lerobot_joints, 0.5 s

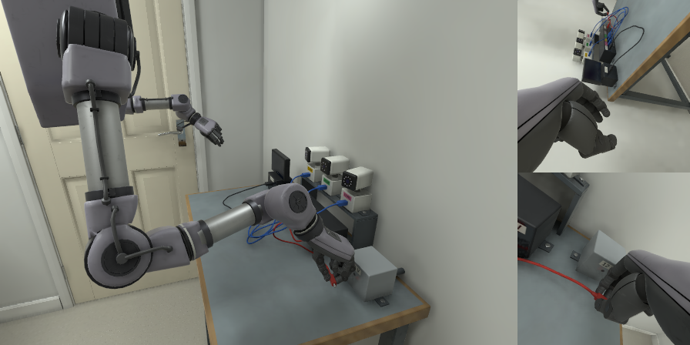R joints -12 25 108 -2 -65 37, 418 -444 56, -2 -8 -100, 90 -44 2, 5, tips 15 38 123, 21 58 126, 5 58 125, -12 42 56, -27 39 52. L joints -7 59 104 97 -47 -93, 488 424 152, 58 0 -81, -19 97 -13, 29, tips 15 -25 124, 22 -69 125, 5 -69 125, -11 -40 66, -27 -38 59. Torso joints 726. Base. Camera 22 -800 514, 46 81 -37, 87 -49 0
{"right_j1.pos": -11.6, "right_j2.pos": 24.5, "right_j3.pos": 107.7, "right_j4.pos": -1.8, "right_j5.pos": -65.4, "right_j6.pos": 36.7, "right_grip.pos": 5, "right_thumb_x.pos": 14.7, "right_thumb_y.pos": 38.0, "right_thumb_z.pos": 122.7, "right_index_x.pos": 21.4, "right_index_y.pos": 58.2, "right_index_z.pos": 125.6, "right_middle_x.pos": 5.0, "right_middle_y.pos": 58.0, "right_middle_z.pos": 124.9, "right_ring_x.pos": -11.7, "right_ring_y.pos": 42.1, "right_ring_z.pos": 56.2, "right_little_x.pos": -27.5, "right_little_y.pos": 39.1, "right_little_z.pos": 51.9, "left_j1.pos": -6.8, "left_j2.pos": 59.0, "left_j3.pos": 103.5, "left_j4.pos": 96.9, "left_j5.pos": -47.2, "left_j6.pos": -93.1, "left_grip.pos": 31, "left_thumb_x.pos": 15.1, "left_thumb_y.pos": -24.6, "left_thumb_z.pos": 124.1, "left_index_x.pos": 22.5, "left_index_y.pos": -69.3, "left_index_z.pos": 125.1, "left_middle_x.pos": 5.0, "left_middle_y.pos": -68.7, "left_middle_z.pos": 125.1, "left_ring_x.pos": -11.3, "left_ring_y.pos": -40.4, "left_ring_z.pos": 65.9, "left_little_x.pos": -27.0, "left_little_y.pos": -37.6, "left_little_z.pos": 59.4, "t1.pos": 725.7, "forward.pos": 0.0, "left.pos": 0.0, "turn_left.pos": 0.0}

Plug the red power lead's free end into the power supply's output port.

{"right_j1.pos": -19.4, "right_j2.pos": 31.9, "right_j3.pos": 113.3, "right_j4.pos": 7.4, "right_j5.pos": -55.8, "right_j6.pos": 20.8, "right_grip.pos": 0, "right_thumb_x.pos": 19.6, "right_thumb_y.pos": 68.8, "right_thumb_z.pos": 107.6, "right_index_x.pos": 19.4, "right_index_y.pos": 36.5, "right_index_z.pos": 115.9, "right_middle_x.pos": 5.0, "right_middle_y.pos": 40.4, "right_middle_z.pos": 115.2, "right_ring_x.pos": -11.6, "right_ring_y.pos": 42.6, "right_ring_z.pos": 55.7, "right_little_x.pos": -27.5, "right_little_y.pos": 40.0, "right_little_z.pos": 51.0, "left_j1.pos": -6.8, "left_j2.pos": 58.9, "left_j3.pos": 103.6, "left_j4.pos": 96.8, "left_j5.pos": -47.1, "left_j6.pos": -93.0, "left_grip.pos": 31, "left_thumb_x.pos": 15.3, "left_thumb_y.pos": -25.1, "left_thumb_z.pos": 124.4, "left_index_x.pos": 22.6, "left_index_y.pos": -69.3, "left_index_z.pos": 125.1, "left_middle_x.pos": 5.0, "left_middle_y.pos": -68.5, "left_middle_z.pos": 125.4, "left_ring_x.pos": -11.5, "left_ring_y.pos": -40.6, "left_ring_z.pos": 65.3, "left_little_x.pos": -27.3, "left_little_y.pos": -37.7, "left_little_z.pos": 59.2, "t1.pos": 725.8, "forward.pos": 0.0, "left.pos": 0.0, "turn_left.pos": 0.0}
